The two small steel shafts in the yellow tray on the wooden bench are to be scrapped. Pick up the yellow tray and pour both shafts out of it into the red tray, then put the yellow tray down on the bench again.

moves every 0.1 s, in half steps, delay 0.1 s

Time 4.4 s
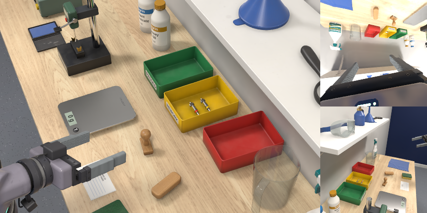C544 R460712440569531565428520567110e375630431

hold
R505504509492496501500
R515510523479490503500
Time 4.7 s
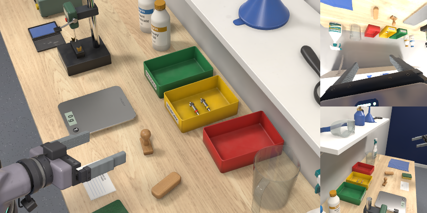C544 R460713440569532565428521566110e375630431

R524516540467484505500
R528522551455480505500
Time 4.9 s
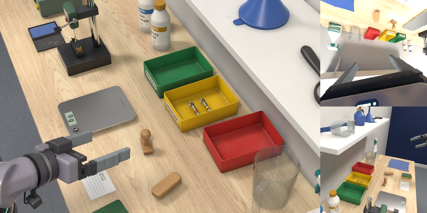C544 R462714444565539565424526560110e376630433

R534524556447478502500
R537526560445476500500
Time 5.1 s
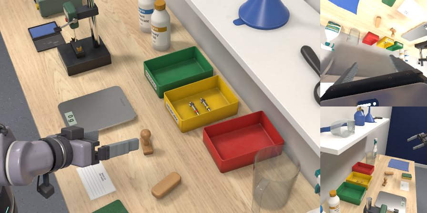C544 R466717450559552562419535548110e375629438

R538528565446476498500
R540528567446476496500
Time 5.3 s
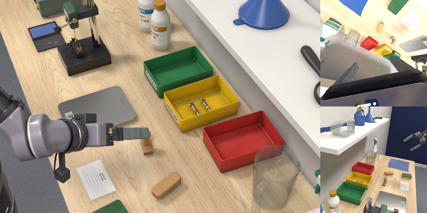C544 R470720457553564555416543531110e376628443

R541526571447474492500
R544524578450470486500
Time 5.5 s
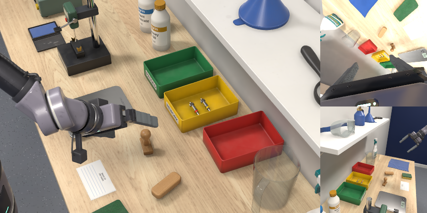C544 R475723465550573546414550513110e377628447

R545524586452468482500
R546528594454466481500
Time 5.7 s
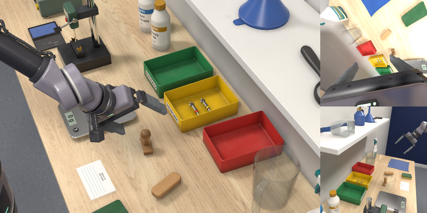C544 R480726474549579538417555493110e380628451

R545528600458462481500
R544530604463460480500
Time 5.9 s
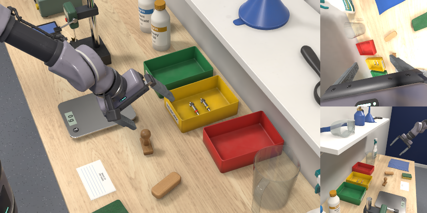C544 R486729484549581531423557472110e384630456

R542532606467460481500
R538536607471458481477
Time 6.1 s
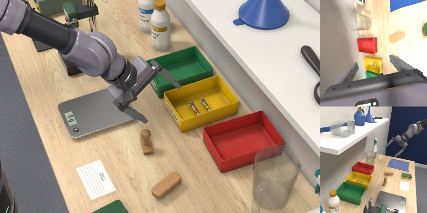C544 R491733496550582527433557452110e389633462

R536542607472458484500
R534548607472458484460
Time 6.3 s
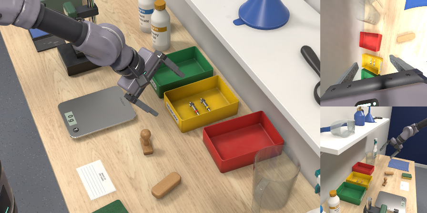C544 R495737508551582526445554436110e395637468

R530552606474458484460
R526556603474458484460
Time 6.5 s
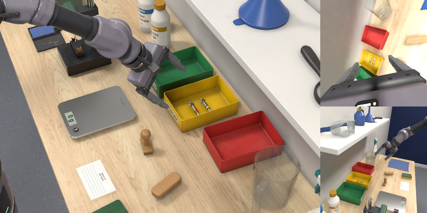C544 R499743519552582525460549422091e401642475

R525562601474460484461
R523566599476460484460
